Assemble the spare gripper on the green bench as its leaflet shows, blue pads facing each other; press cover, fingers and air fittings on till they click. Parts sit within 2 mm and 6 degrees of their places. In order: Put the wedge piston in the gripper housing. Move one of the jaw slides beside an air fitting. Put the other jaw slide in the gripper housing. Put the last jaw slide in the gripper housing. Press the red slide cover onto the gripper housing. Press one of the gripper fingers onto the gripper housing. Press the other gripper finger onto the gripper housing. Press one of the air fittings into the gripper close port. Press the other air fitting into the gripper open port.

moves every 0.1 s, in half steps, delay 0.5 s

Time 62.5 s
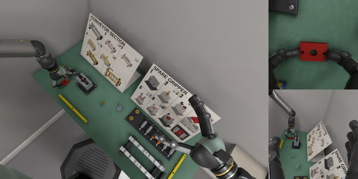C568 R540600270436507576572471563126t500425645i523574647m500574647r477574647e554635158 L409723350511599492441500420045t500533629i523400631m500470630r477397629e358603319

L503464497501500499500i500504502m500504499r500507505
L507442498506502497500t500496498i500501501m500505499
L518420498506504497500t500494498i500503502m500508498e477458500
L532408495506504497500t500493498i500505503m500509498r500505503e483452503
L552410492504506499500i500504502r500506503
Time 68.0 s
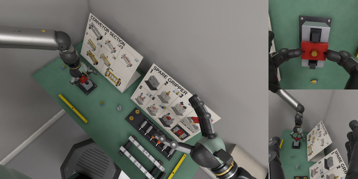C568 R540601271436507576572472563126t500425645i523574647m500574647r477574647e554635158 L444700346507600496432502426041t500532629i523422645m500473631r477422645e377595326

L499502499t500495498m500508497
Lt500501500m500500501
Lm500499500
Lt500501500
Lt500502500m500498500
Lt500504500m500495500
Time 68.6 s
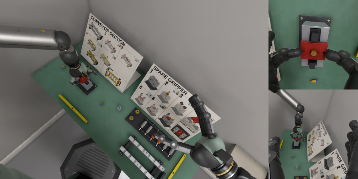C568 R540600270436507576572471563126t500425645i523574647m500574647r477574647e553635158 L444699346507600497432502426040t500531630i523423645m500473631r477423645e376595326

L497502497t500508504i500491496m500491503r500491496
Lt500506504i500486493m500492504r500486493
Lt500503503i500483490m500496503r500486492
L499492499t500498499i500485490m500501499r500487491
L497482500i500488491r500488491
L507472496i500491493r500490493
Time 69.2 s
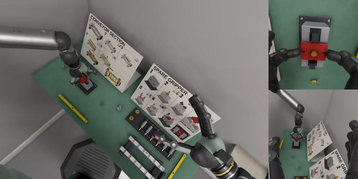C568 R540601270436506576572472563126t500425645i523574647m500574647r477574647e554635158 L444700346507600497432502426046t500533629i523423645m500470631r477423645e377595326

L528468483497502497500r500493495e514480505
L552472467493510490500
L577486452484520479500r500499499
L591500443475528471500
L597508440471532469500
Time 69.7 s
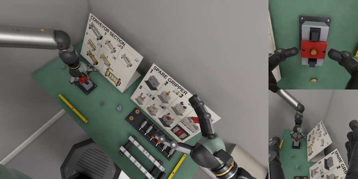C568 R540600270436506576572472563126t500425645i523574647m500574647r477574647e554635158 L444698346507600497433502426052t500536632i523402633m500466633r477403633e376594326

L597514440473534471500r500498498
L597518440473534471500r500497497e579532493
L594524440471534472500e599532487
L592530439471534475500e618536475
L585538441474532481500
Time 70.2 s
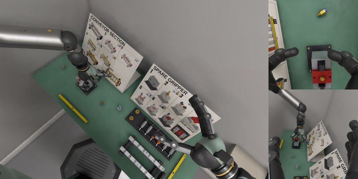C568 R540600270436506576572471563126t500425645i523574647m500574647r477574647e554635158 L464694334521596480421505438051t500535631i523398630m500466633r477399631e382594327

L570546448477526486500
L549542461484518490500
L527532478493510496500
L508520491499504499500
hold
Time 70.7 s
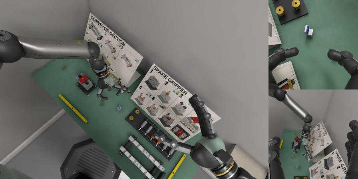C568 R540601270436507576572472563126t500425645i523574647m500574647r477574647e554635158 L491700317531579447407513465051t500535631i523398630m500466633r477400631e406604324

hold
L496500499
hold
L497498497
hold
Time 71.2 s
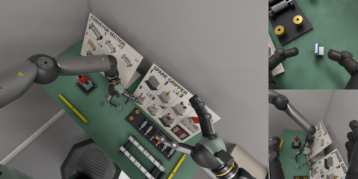C568 R540601270436506576572471563126t500425645i523574647m500574647r477574647e554635158 L501709309528571435404515476051t500535631i523398630m500466633r477400631e433612310

L494496497
hold
hold
hold
hold
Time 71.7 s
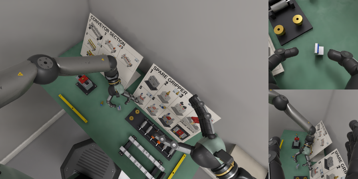C568 R540601270436506576572472563126t500425645i523574647m500574647r477574647e554635158 L501710309528571436404515475051t500535631i523398630m500466633r477400631e433612310

L498510490499500499500t500497498m500503498r500498498
L498522484t500495498m500505498
L500528483m500505498
L500524489501500499500m500504499
L498518490m500505500
L497510494t500497500m500505500
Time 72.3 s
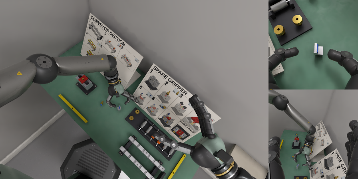C568 R540601270436506576572472563126t500425645i523574647m500574647r477574647e554635158 L500710309528571436404515475051t500535631i523398630m500466633r477400631e433613310

L499504496t500494500m500505500
L497500497m500505500
Lm500505500
Lt500497500m500505500
Lt500497500m500505500
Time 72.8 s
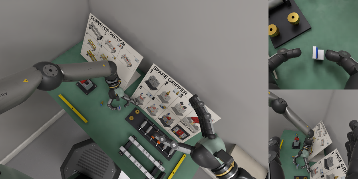C568 R540601270436506576572472563126t500425645i523574647m500574647r477574647e554635158 L501716306528571435404516475041t500530629i523398630m500472630r477400632e435617306

Lt500497500m500505500
Lt500496500m500505500
Lt500496500m500505500
Lt500496500m500505500
Lt500498500m500505500
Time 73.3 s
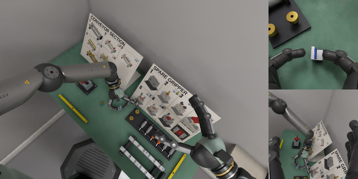C568 R540601270436506576572472563126t500425645i523574647m500574647r477574647e554635158 L501717306528571435404516475028t500525629i523398630m500479630r477400632e435617305

Lt500499498m500503498
Lt500496497i500505504m500506496r500501500
Lt500494496i500506505m500509494r500504503
Li500506505m500508496r500506505
L496496499t500492496i500506505m500509496r500505504
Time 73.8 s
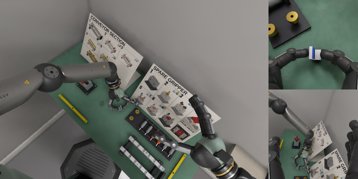C568 R540601270436506576572472563126t500425645i523574647m500574647r477574647e554635158 L501717306528571435404516475018t500521630i523398630m500485631r477400632e435617305

L496494499i500506505r500503502
L496486499i500507505m500509497r500503502
L494478500500498500500t500495498i500507504m500506498
L489466503504490504500t500495499i500504503r500503502
L483452506511482505500i500505503m500507497
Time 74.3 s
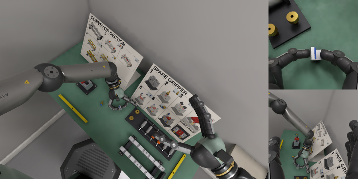C568 R540601270436506576572472563126t500425645i523574647m500574647r477574647e554635158 L501717306528571435404516475016t500521629i523404634m500488629r477407638e435617306

L473444513516472507500t500495499i500506503m500508497
L466442520517462508500t500494499i500502501m500509496e365508539
L462444525520456508500t500494498i500502501e374518518
L454446533521446510500i500503501m500510495
L447450535520438508500
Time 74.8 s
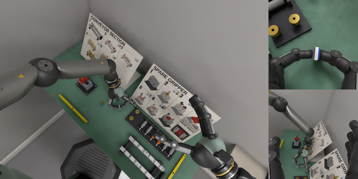C568 R540601270436506576572472563126t500425645i523574647m500574647r477574647e554635158 L500712307530573439405515471006t500516627i523411640m500493628r477411640e423614315

L441456538517434505500
L437464539514432503500i500504501m500510494
L434470542510430498500
L433474544508430494500
L433478544507430490500e418496473
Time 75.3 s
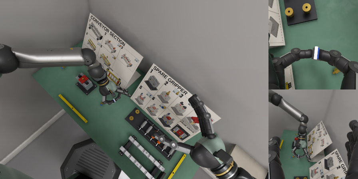C568 R540600270436506576572471563126t500425645i523574647m500574647r477574647e553635158 L492698314542584465421515441005t500515628i523416643m500493630r477413641e393616320

L429482545507430484500e417494467
L427484546507430482500e420496462
L422488549504430479500e424496457
L415492554501428476500e424492455
L412496557500432475500t500494498m500511493e434490456
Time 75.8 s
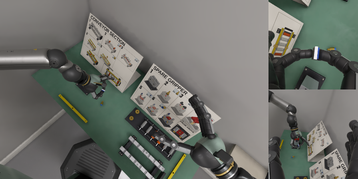C568 R540600270436506576572472563126t500425645i523574647m500574647r477574647e554635158 L473688328550586511479524405005t500515628i523423645m500493630r477413641e360615314

L415502554498440476500e447486463
L429506545500454480500
L452510529500474489500
L473510516500488494500
hold
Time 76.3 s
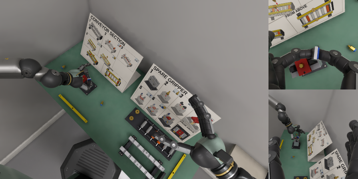C568 R540600270436506576572471563126t500425645i523574647m500574647r477574647e554635158 L454685342547577544541525412005t500515628i523423645m500493630r477413641e343614305

L499502499501500501500
L500500497501500501500
hold
L499498499503498503500
L494502503510494507500
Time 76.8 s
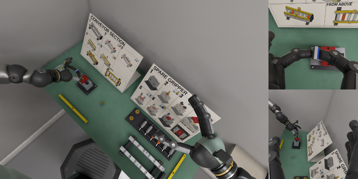C568 R540600270436507576572472563126t500425645i523574647m500574647r477574647e554635158 L437687353539571558573514433005t500515629i523423645m500493630r477413641e333611298

L492508506513490510500
L494508503509494508500
L499506499
L499510499
L499514499t500495498m500511492
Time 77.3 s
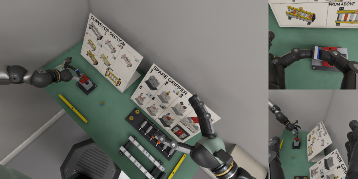C568 R540600270436507576572471563126t500425645i523574647m500574647r477574647e554635158 L437687353538571560573516434005t500515629i523423645m500493630r477413641e334612298

L499514499
L497518497
L497520497
L497520497
hold
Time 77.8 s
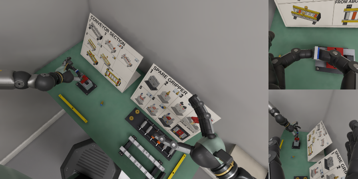C568 R540600270436507576572472563126t500425645i523574647m500574647r477574647e554635158 L436690354531569565575524438005t500515629i523423645m500493630r477413641e336615298

Lt500495499m500510496
hold
hold
L496514496
hold
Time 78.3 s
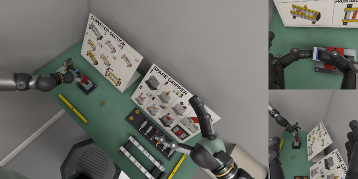C568 R540600270436506576572471563126t500425645i523574647m500574647r477574647e554634158 L436691355532568566575524439005t500514627i523423645m500491629r477413641e336616298

hold
hold
hold
hold
Lm500509495
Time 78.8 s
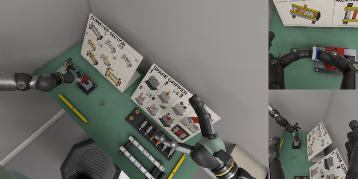C568 R540600270436506576572471563126t500425645i523574647m500574647r477574647e554634158 L436692355532569566575524439005t500514627i523423645m500491630r477413641e336616298

L500498497t500495497
Lm500510494
L500492497m500511494
L500486497
L501476496499500499500
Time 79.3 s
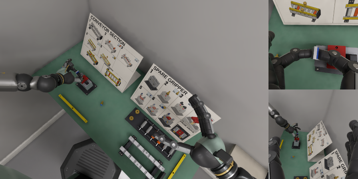C568 R540600271436507576572472563126t500425645i523574647m500574647r477574647e554635158 L436693355531569565575524439005t500514629i523423645m500491630r477413641e336617298

L503470494496502496500
L504474493493506493500
L503486494490508490500
L503492494491506492500
hold
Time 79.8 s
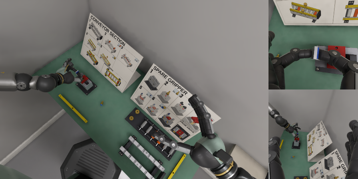C568 R540600270436507576572472563126t500425645i523574647m500574647r477574647e554635158 L436692354531569565575524438005t500514629i523423645m500491630r477413641e336616298

hold
hold
hold
hold
L499500499
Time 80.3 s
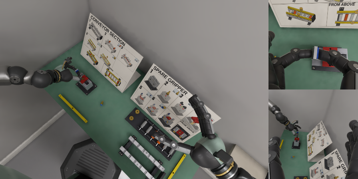C568 R540600270436506576572471563126t500425645i523574647m500574647r477574647e554635158 L437687353538571559573516434005t500515629i523423645m500492630r477413641e333612298

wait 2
L499500499
L497504503506494506500e510506507
L493506507511490511500
L493506504510492510500
L496508499
L499510499
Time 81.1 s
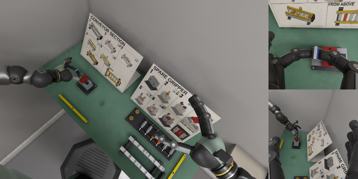C568 R540600270436507576572471563126t500425645i523574647m500574647r477574647e554635158 L437687353539571559573515434005t500515629i523423645m500492630r477413641e333612298

L499512499
L499514499t500494496m500509495
L499518496
L499520496
L497520497
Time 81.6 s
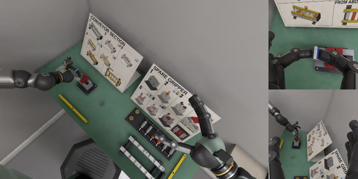C568 R540601270436507576572472563126t500425645i523574647m500574647r477574647e554635158 L436689354531569565575523439005t500515629i523423645m500492630r477413641e336615299

L497520497
Lt500496499m500511495
hold
hold
hold
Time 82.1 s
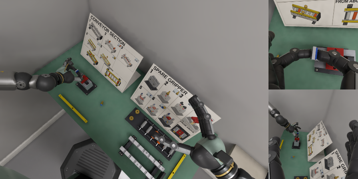C568 R540600270436506576572471563126t500425645i523574647m500574647r477574647e554634158 L436691355532569566576523439005t500513627i523423645m500491630r477413641e336616298

hold
hold
hold
hold
L497516494
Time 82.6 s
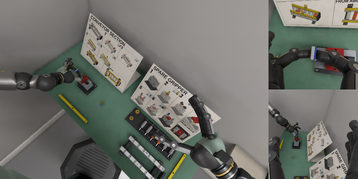C568 R540600270436506576572471563126t500425645i523574647m500574647r477574647e554634158 L436691355532569565576523439005t500513625i523423645m500490630r477413641e337616298

hold
hold
hold
L497508494
L497498494499502501500
L500486494499504499500
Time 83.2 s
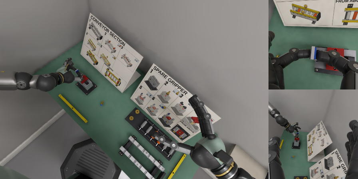C568 R540600270436506576572471563126t500425645i523574647m500574647r477574647e554634158 L436691355532569565576523439005t500512625i523423645m500490630r477413641e337616298

L501476493496504496500
L501478493493506493500
L503486491491508492500
L503494494494506494500
L500498497
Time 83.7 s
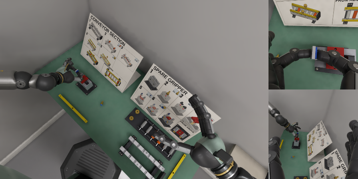C568 R540601271436507576572472563126t500425645i523574647m500574647r477574647e554635158 L436691355532569564575523438005t500513627i523423645m500491630r477413641e336616298

hold
hold
L496504501506498503500
L493508504511496505500
L494508503509496506500
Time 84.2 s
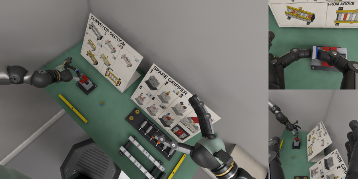C568 R540600270436507576572472563126t500425645i523574647m500574647r477574647e554635158 L437687353539571559573515433005t500514627i523423645m500491631r477413641e334612298

L497508500
L499510499
L499514499
L499514499
L499516496
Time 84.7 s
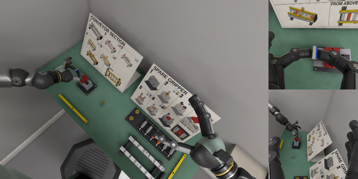C568 R540600270436507576572471563126t500425645i523574647m500574647r477574647e554635158 L436689354535569563574521436005t500514627i523423645m500491631r477413641e334614298

L499518496
L497520497
hold
hold
hold
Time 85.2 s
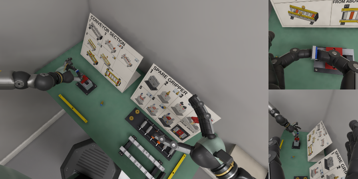C568 R540600270436506576572471563126t500425645i523574647m500574647r477574647e554634158 L437691354535568564574521436005t500513627i523423645m500491631r477413641e335616297

hold
L496510496
L497502494e500494506
L497488494
L499478496499502499500
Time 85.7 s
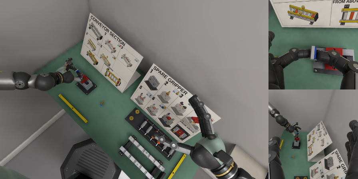C568 R540600270436506576572471563126t500425645i523574647m500574647r477574647e554634158 L437691355535568564574521436005t500512625i523423645m500490630r477413641e335616297

L501478493494502494500
L503482491491504494500
L501492493493504496500
hold
hold
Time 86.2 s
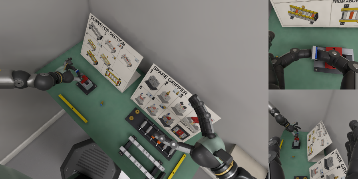C568 R540601271436507576572472563126t500425645i523574647m500574647r477574647e554635158 L437690354535569563574521436005t500513627i523423645m500491631r477413641e335615298

hold
L499500499496498496500
L497502500494496492500
L497504500494498492500
L497504500494498492500
